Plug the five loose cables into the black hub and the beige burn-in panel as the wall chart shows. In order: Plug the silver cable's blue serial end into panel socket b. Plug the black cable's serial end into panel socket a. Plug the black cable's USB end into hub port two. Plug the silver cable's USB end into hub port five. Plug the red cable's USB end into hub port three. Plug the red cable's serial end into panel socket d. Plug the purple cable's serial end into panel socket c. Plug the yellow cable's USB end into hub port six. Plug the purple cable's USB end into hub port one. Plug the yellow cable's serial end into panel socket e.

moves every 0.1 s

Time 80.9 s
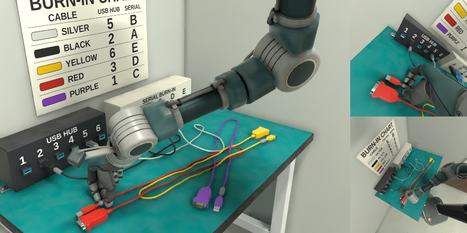C523 R462621409499600499437500578018t515531624i524565625m506563625r490540566l479539559e554546416

Rt500496500
Rt500501500i500498500m500498500
Rt500503500i500496500m500496500
Ri500496500
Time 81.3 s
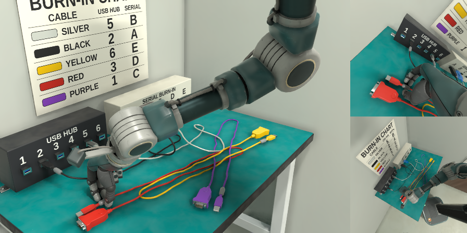C523 R462621409498600499437500578016t515531624i524563625m506561625r490540566l479539559e554546416

Rt500504500i500495500m500496500
R501501499t500504500i500495500m500496500
Ri500495500m500496500
Rt500499500i500495500m500501500
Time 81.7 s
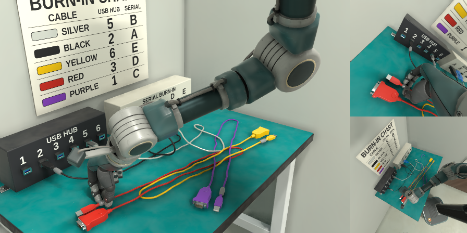C523 R462621409499600499437500578011t514532625i524558626m506558625r490540566l479539559e554546416

Rt501505498i499498499m500499499
Rt501512496i499496498m500495498r500501498l500500498
Rt502519494i498494497m499492497r500500497l501500497
Ri498493497r500500497
